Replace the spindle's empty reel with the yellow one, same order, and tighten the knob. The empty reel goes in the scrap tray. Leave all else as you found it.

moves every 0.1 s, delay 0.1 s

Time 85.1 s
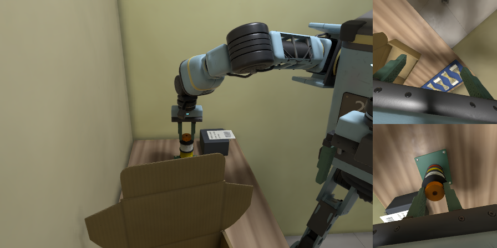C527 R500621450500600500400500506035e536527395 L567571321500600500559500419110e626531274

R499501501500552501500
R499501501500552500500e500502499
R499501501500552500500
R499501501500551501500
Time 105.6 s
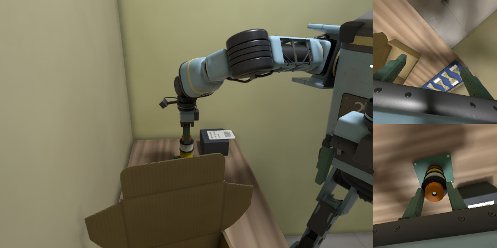C527 R500622451500600500493500600045e536530394 L567572321500600500559500419110e626532274

R500500500501446500500e500498501
R500501500500447499500
R500500500500447499500e499497502
R500500500500446500500
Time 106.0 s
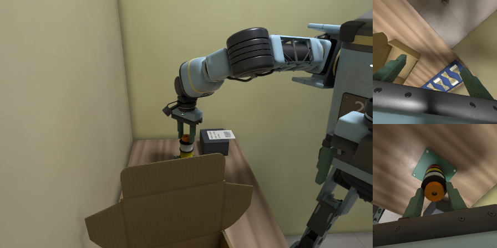C527 R500622451500600500417500556045e536530394 L567572321500600500559500419110e626532274

R500500500500446500500
R500500500500446500500e499498501
R500500500500446500500
R500500500500447499500e499497502
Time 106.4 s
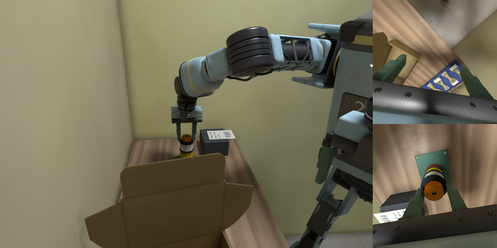C527 R500622451500600500402500478045e536529394 L567572321500600500559500419110e626531274

R500499500501446499500
R500500500500446500500e500496502
R500501500500446500500
R500500500500447500500e499496502
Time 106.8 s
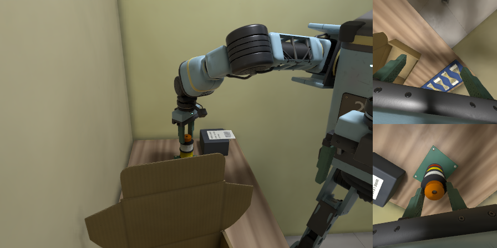C527 R500622451500600500449500414045e536528395 L567571321500600500559500419110e626531274

R501500500501446500500
R500499500500446500500
R499499500500446499500e499496503
R500500501501447499500
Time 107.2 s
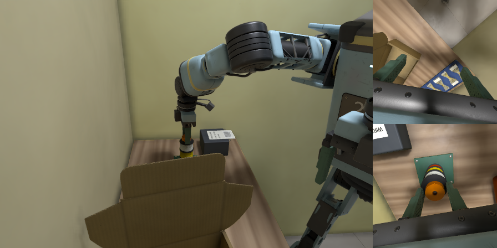C527 R500622450500600500527500404045e536527395 L567571321500600500559500419110e626531274

R500500500500446500500
R500501499500446500500e499495503
R500500500500446500500
R500500500500451500460
